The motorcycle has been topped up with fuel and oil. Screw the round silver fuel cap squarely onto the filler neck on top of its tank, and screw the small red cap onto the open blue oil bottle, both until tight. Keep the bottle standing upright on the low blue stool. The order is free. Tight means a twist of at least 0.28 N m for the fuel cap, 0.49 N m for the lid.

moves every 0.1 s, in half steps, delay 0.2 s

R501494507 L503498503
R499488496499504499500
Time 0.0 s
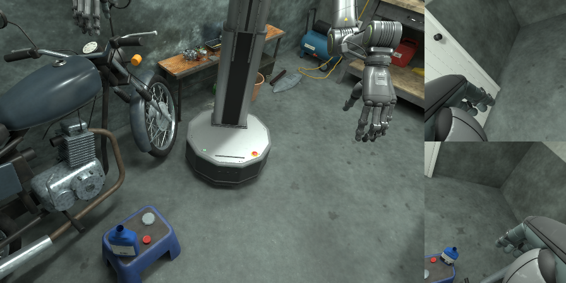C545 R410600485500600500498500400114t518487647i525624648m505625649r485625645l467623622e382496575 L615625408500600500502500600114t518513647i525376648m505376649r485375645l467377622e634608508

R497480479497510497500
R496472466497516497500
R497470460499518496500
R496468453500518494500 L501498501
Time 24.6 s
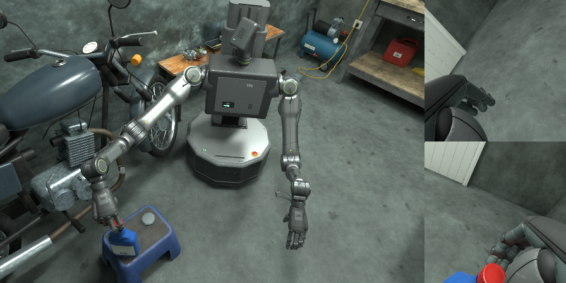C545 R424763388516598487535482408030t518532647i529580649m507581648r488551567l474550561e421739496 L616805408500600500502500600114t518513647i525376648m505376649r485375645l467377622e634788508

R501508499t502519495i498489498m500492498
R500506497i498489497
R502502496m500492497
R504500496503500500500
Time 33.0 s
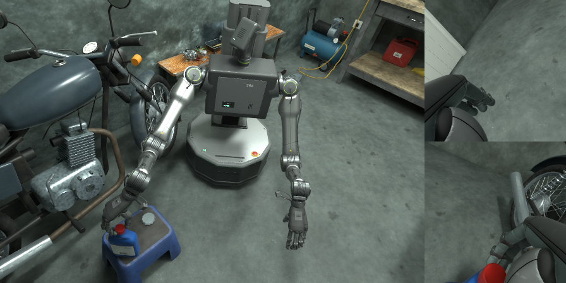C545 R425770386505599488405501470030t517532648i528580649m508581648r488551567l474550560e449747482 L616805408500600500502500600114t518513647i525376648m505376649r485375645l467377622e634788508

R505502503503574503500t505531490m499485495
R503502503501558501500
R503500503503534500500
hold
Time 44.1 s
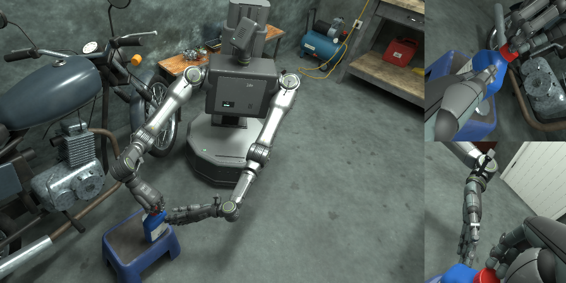C545 R456765410499600496591499458018t518538647i528577649m507571646r488549568l474548562e431748493 L487784434441526577571471564035t566376588i532329615m505318621r479328616l453353601e577749482

R494554508496500504500t501515496i499491498m500498500r500501498l500501499 L497500503
R494556505 Lm500501502
Rl500500499 Lm501501502
Rt502513496r500501499 Li501500500m501501501
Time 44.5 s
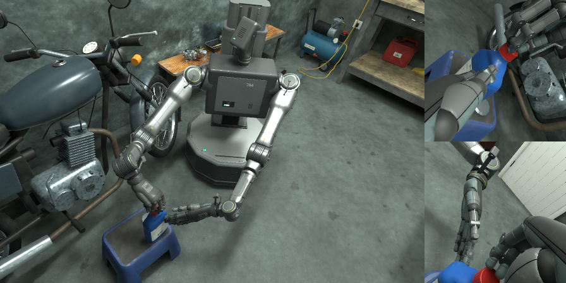C545 R456765410497599490590499457017t517539647i528577649m507570646r488551568l474550562e429751495 L487784434441526577571471564035t566376588i531329615m505317621r479328616l453353601e577750483

Lm501500500
hold
hold
R493554504504508502500t502516496i499490498m500499500
R494554505504516502500
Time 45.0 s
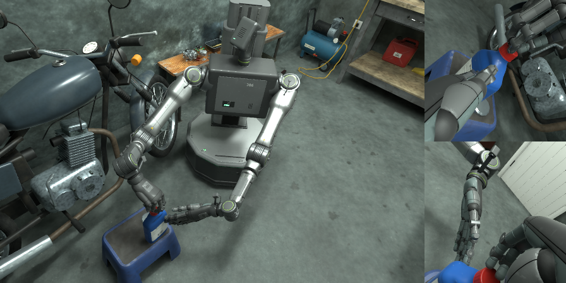C545 R456766410497600491590498457016t517539646i528577648m507569646r488551567l474549561e429751495 L487784434441526577571471564035t566376588i532329615m505317621r479328616l453353601e577750483

R494554505504528502500
R496554504503536500500 L497500503
R496554504503540500500 Lm501500501
R494554502503540500500 L496502504
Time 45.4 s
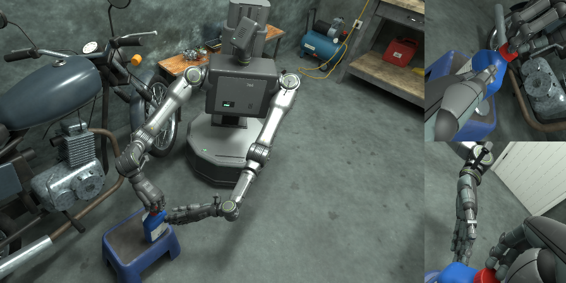C545 R456766410496600491584498445014t514540646i529576648m507568645r488551567l474549561e429753498 L487784434441526577571471564035t566376588i532329615m505317621r479328616l453353601e577750483

R494554502504540502500t506512497i498492499m500501501 L496502504m502500500
R494554502504542502500t506511498i498493499 Lm502501501
R494552502504542502500t506510498 L494500505m502501500
R493552504504542499500t506509498i498494499m500502501 Lm502500499
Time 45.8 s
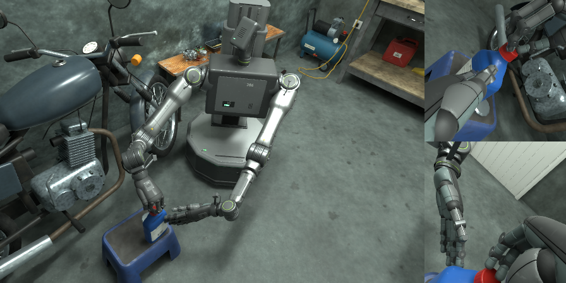C545 R457766410494600492565498424012t513541646i529575648m507568645r488551567l474549561e429757500 L486784434440526576570471565035t566376588i532329615m505318623r479328616l453353601e577751483

R494552505504542499500t506508499 L494500508m502499498
R494552505504542502500i498495500m500503502 L494502511m502499497
R493552504504536502500t508507499 Li500500499m502498496
R493552504506530500500t508506499i498496500 Lm502498496
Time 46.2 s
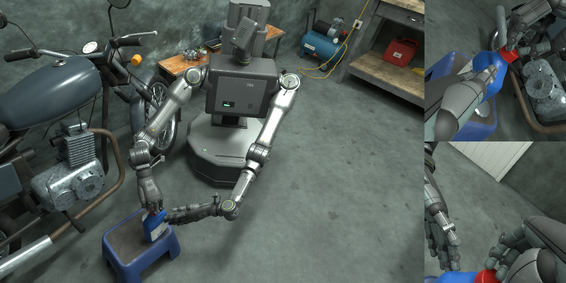C545 R457766410493600494545498411011t510542645i529574648m507568645r488551567l474549561e431760502 L486784434440526575569471566034t566376588i532329615m505319624r479328616l453353601e576752484

Rt509505500i498498500m501504502 L495500510m502498495
Rt510503501m501505503
Rt510502501i498499501 Lm502501498
Rm500505503 Li500499500m502498496
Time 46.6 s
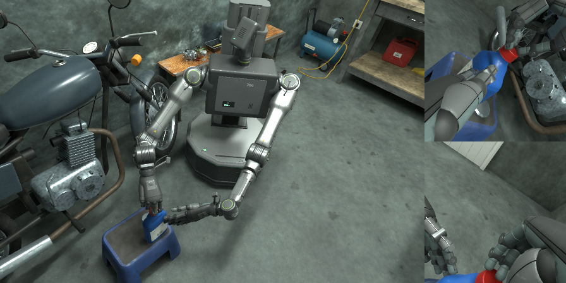C545 R457766410492600494537498407011t508542645i529573647m507568645r488551567l474549561e432762502 L485784435440526575569471566036t566376588i532328613m505317619r479328616l453353601e576752484

R491552505506504500500t510501501 L498500507m502496494
Ri499500501 Li500501502m502501501
R491552505506506500500t510500501m500506503r500499501 Li501503503m500503505
R491552505506510500500l501500501 Li501502502m499503506
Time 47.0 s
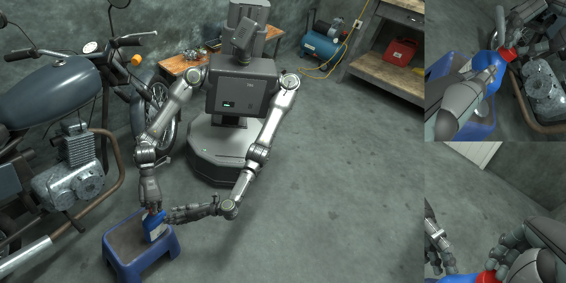C545 R457766410492600494537497407011t508541645i529573648m507568645r488551567l474549561e432762502 L485784435440526575570471566037t566376588i531327613m507315616r479328616l453353601e576752484

R491552505506514500500i499501501r500499502 Li501503503m498502504
R490552506506520500500i499501501l501499501 L497500508i501503504m498502504
R490552506506524500500
R491552505507526499500t511502501i499500501r500500499 Lm499503504
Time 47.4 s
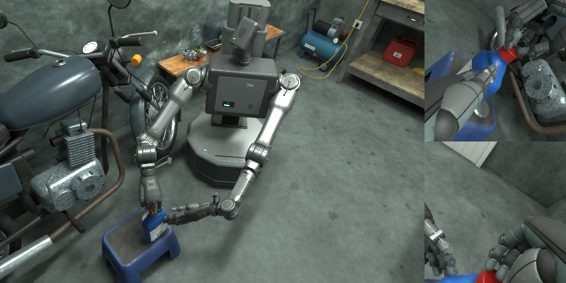C545 R457766410492600494532497405011t507541645i529572647m507568645r488550569l474549562e433763502 L485784434439526575569471566037t566376588i531328614m506316619r479328616l453353601e576752484

R493552507507522499500m501505503r500501499l500501499 L497502508i502503504m499502503
Rr500501498 Li502503503
Rl500501499 Lm499504504
Lm499506506
